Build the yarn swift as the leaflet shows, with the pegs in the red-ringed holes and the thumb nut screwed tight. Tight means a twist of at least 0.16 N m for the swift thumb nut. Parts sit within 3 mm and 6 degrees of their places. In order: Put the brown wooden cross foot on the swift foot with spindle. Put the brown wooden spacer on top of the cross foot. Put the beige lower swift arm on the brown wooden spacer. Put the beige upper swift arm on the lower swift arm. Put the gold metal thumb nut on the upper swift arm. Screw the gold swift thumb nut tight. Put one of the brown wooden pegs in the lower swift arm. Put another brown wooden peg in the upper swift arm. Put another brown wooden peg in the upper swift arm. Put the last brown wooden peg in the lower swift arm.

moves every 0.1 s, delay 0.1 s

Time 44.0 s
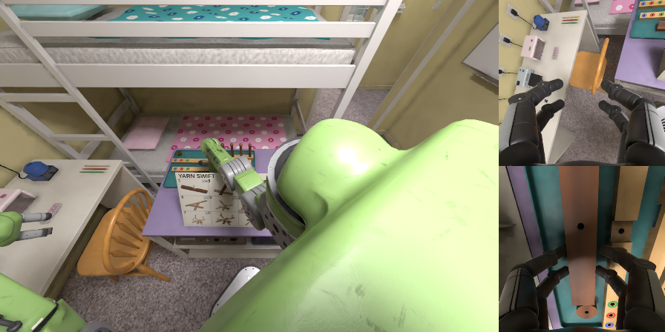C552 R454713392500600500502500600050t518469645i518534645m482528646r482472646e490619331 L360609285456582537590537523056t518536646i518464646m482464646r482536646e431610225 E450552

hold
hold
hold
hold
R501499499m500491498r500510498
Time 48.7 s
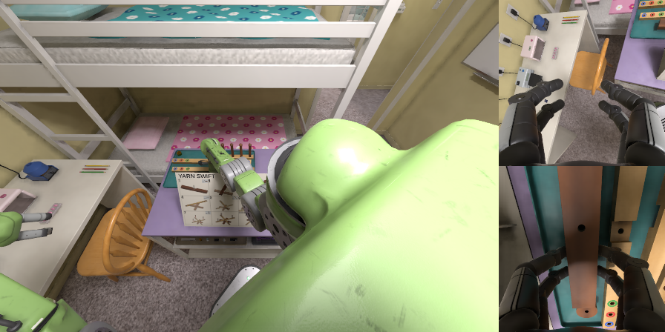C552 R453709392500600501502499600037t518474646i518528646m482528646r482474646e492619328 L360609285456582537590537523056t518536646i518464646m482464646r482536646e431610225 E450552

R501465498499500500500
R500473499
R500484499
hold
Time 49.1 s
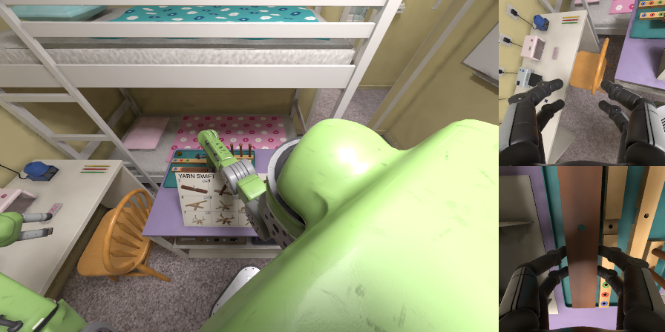C552 R453696392500600500502500600037t518474646i518528646m482528646r482474646e492617327 L360609285456582537590537523056t518536646i518464646m482464646r482536646e431610225 E450552

hold
hold
R501498499
R504496499500501500500
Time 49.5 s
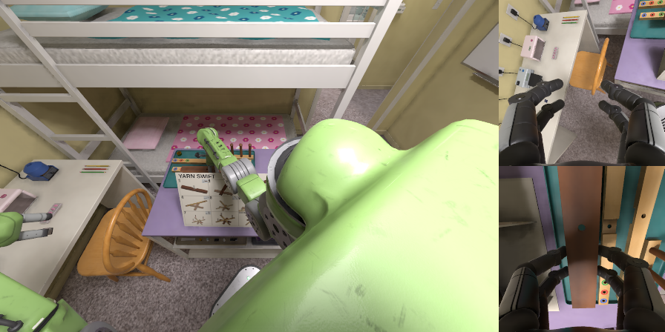C552 R453696392500600500502500600037t518474646i518528646m482528646r482474646e493617327 L360609285456582537590537523056t518536646i518464646m482464646r482536646e431610225 E450552

R509493499500503500500
R519489500500506501500
R529484501501509501500
R539479501501512500500
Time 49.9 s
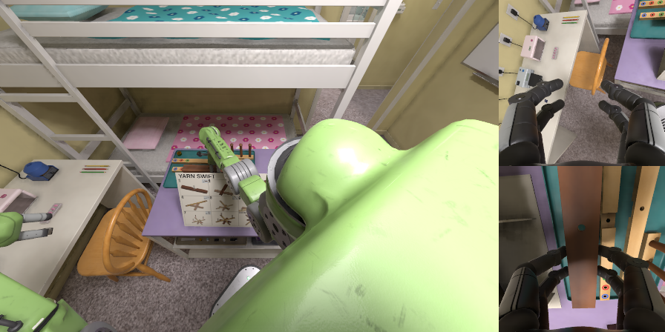C552 R457694392500600500506500600037t518474646i518528646m482528646r482474646e495617326 L360609285456582537590537523056t518536646i518464646m482464646r482536646e431610225 E450552

R546474502500515500500
R550472503500517500500
R552472504500518500500
R552474505500518500500
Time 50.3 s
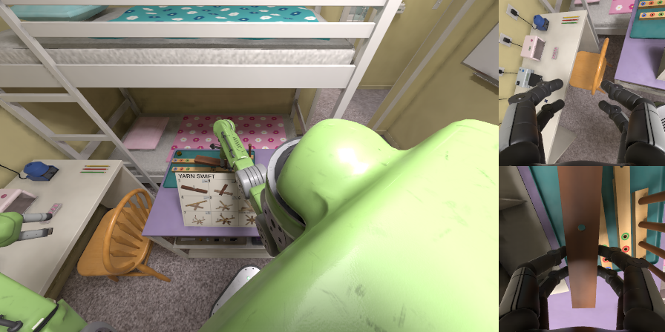C552 R475684394500600501527499596037t518474646i518528646m482528646r482474646e505617321 L360609285456582537590537523056t518536646i518464646m482464646r482536646e431610225 E450552

R552476505500519500500
R551479505499520500500
R552482506499520500500
R553485506500520500500
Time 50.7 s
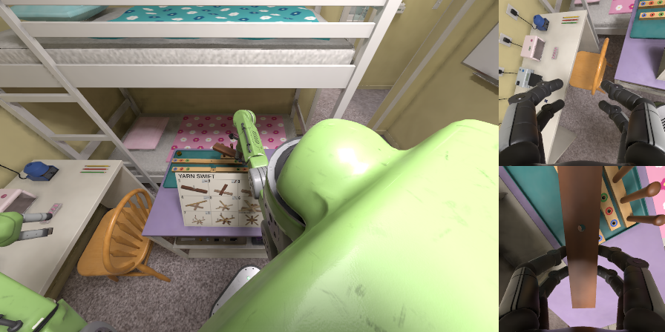C552 R500673396499600501555500583037t518474646i518528646m482528646r482474646e516612320 L360609285456582537590537523056t518536646i518464646m482464646r482536646e431610225 E450552

R554489505500521499500
R554496504500521499500
R554502505501520500500e519502506
R554510504500519500500
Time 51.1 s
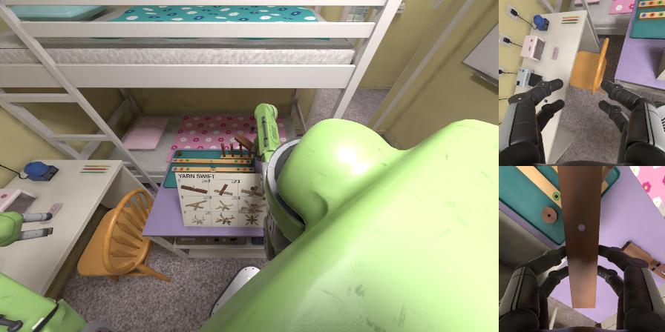C552 R523670399500600501578500563037t518474646i518528646m482528646r482474646e524611322 L360609285456582537590537523056t518536646i518464646m482464646r482536646e431610225 E450552

R553517503500518500500
R551524502501517499500
R549531501501515499500
R544534500500513500500
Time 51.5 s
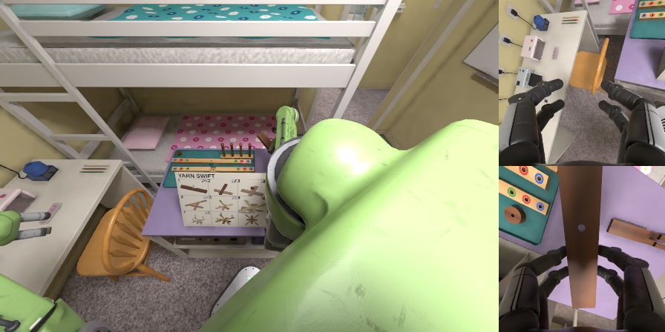C552 R545679401500600500592500540037t518474646i518528646m482528646r482474646e532613325 L360608285456582537590537523056t518536646i518464646m482464646r482536646e430609225 E450552

R536532499500511500500
R527526499501508499500
R518518499501505499500
R510510499
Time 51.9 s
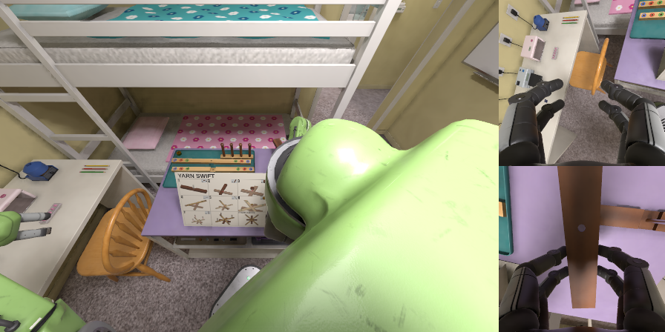C552 R559692401499600499597501526037t518474646i518528646m482528646r482474646e538615329 L359608285456582537590537523056t518536646i518464646m482464646r482536646e430609225 E450552

hold
hold
hold
R500498499501500500500
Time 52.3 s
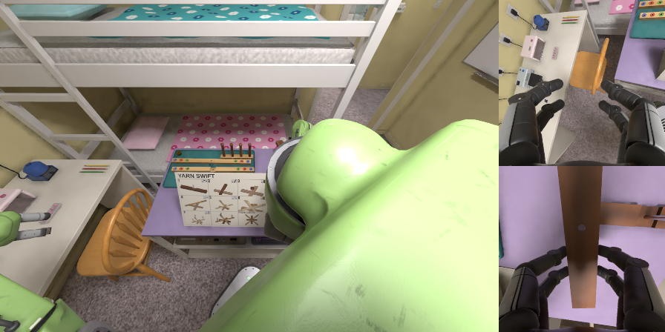C552 R561694401500600499597501525037t518474646i518528646m482528646r482474646e539615329 L359609285456582537590537523056t518536646i518464646m482464646r482536646e430609225 E450552

B499500501
R500498499501500500500 B494497506
B484490516
B473482527
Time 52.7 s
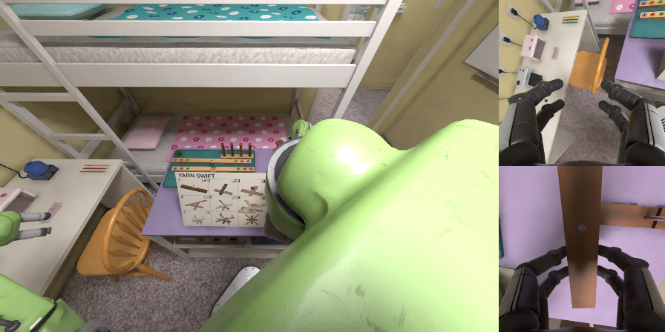C552 R562693401500600500597500525037t518474646i518528646m482528646r482474646e541615328 L360609285457582537590537523056t518536646i518464646m482464646r482536646e433609224 E450552

L506496497500500501500 B463475537
B455469545
B450466550
Rt500524491i500463483m500464484r500534486 B448464553
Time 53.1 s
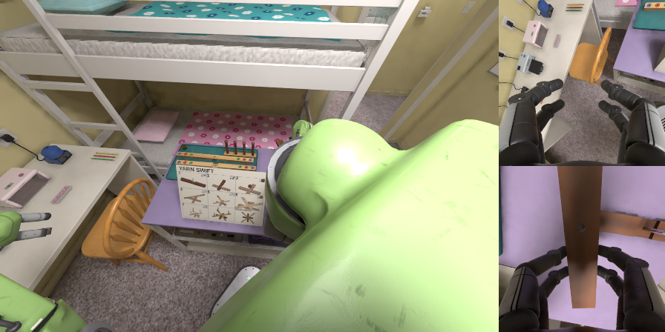C552 R562693401500600500597500525037t518474646i518528646m482528646r482474646e541616329 L361608285456582537590538523056t518536646i518464646m482464646r482536646e435609223 E450552

B449465552
B452467549
R498499500 B458472543
B466477535
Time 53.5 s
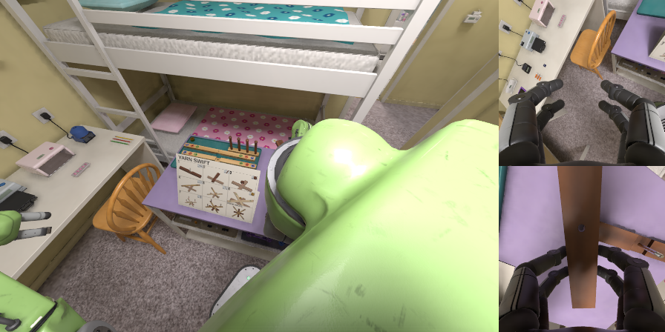C552 R560694401500600500597500525037t518474646i518528646m482528646r482474646e538616329 L359608285456582537590538523056t518536646i518464646m482464646r482536646e431609224 E450552

B476484525
B487492513
hold
hold
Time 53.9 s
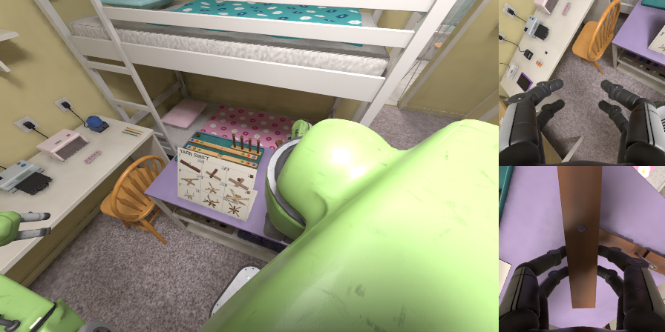C552 R560694401499600500597501525037t518474646i518528646m482528646r482474646e536616329 L358608285455582537589538523056t518536646i518464646m482464646r482536646e427610225 E450552

hold
hold
hold
hold
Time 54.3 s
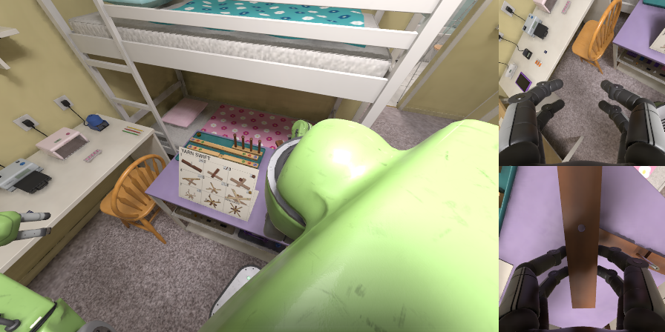C552 R562694401500600500597500525037t518474646i518528646m482528646r482474646e540616328 L360609285456582537590538523056t518536646i518464646m482464646r482536646e431609225 E450552

hold
hold
hold
R505496496500502500500
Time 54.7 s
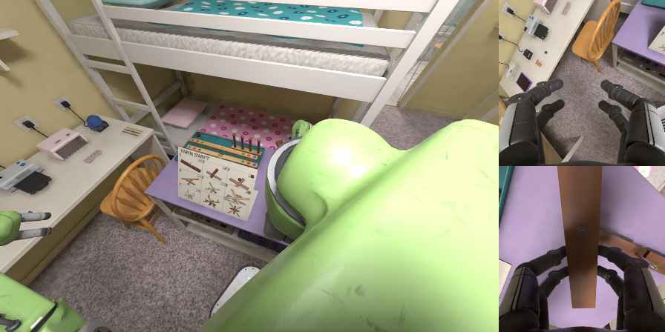C552 R561694401500600500597500525037t518474646i518528646m482528646r482474646e538616329 L359608285456582537590538523056t518536646i518464646m482464646r482536646e430609225 E450552

R514493492501505500500
R526490487501509499500
R536488482501513499500
R546491480501516500500
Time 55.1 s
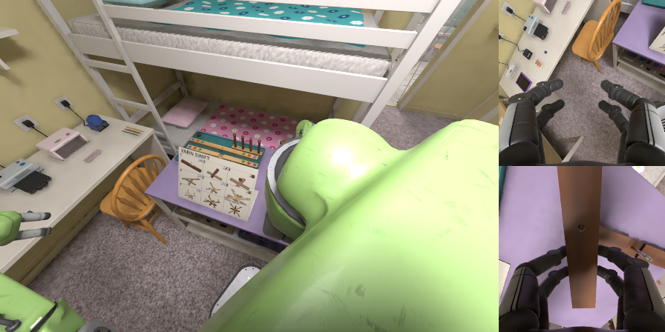C552 R569691397501600500599499516037t518474646i518528646m482528646r482474646e542615325 L360609285456582537590538523056t518536646i518464646m482464646r482536646e430609225 E450552

R551497480501518501500
R549502483500518501500
R542506485500515500500
R530507489500511499500e515504502 Le500499501
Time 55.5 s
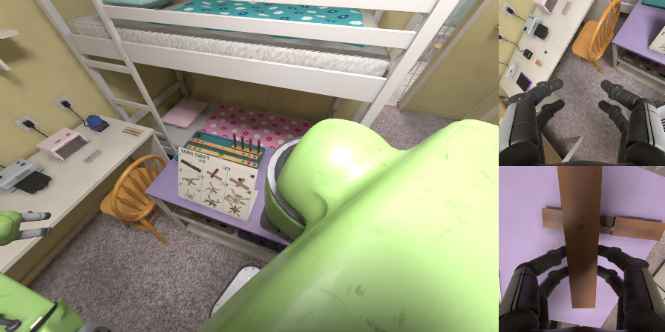C552 R589691390499600501600501490037t518474646i518528646m482528646r482474646e552613325 L359608285456582537590538523056t518536646i518464646m482464646r482536646e430609225 E450552

R519505493500507499500
R508502496
hold
hold
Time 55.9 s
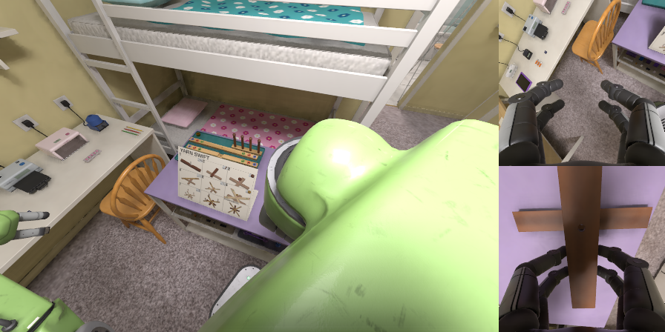C552 R596692388500600500598500482037t518474646i518528646m482528646r482474646e554613325 L359607285456582537590538523056t518536646i518464646m482464646r482536646e430608225 E450552

hold
hold
R501501499
R501504500
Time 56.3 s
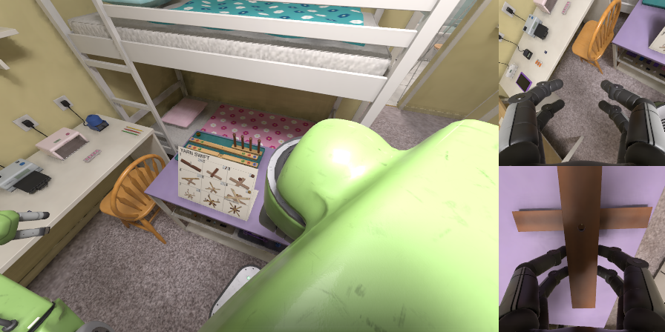C552 R596693388500600500598500482037t518474646i518528646m482528646r482474646e554613325 L359608285456582537590538523056t518536646i518464646m482464646r482536646e430608225 E450552

R500507500501500499500
R500508500
R500508499
R500506500
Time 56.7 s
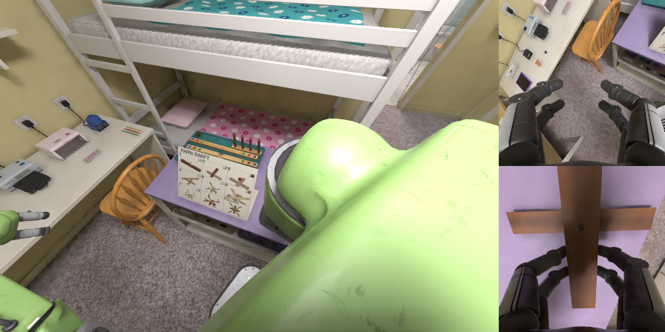C552 R596696388501600500598499482037t518474646i518528646m482528646r482474646e554614325 L359608285456582537590538523056t518536646i518464646m482464646r482536646e430608225 E450552

R500504499
R500502499
R501500499
R502500500
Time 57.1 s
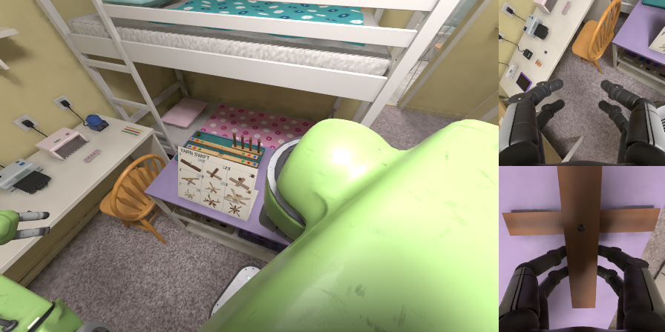C552 R596698389501600501598499482037t518474646i518528646m482528646r482474646e555615326 L359608285456582537590538523056t518536646i518464646m482464646r482536646e430608225 E450552

R501499500
R499498501
R498499499
hold
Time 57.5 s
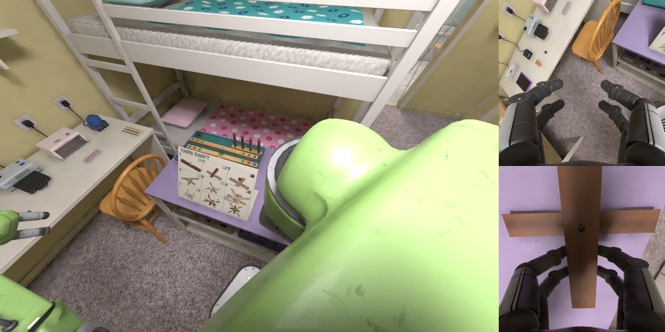C552 R596699389501600500598499482037t518474646i518527646m482528646r482474646e555615327 L359608285456582537590538523056t518536646i518464646m482464646r482536646e430608225 E450552

R500501498
R501502499
hold
hold
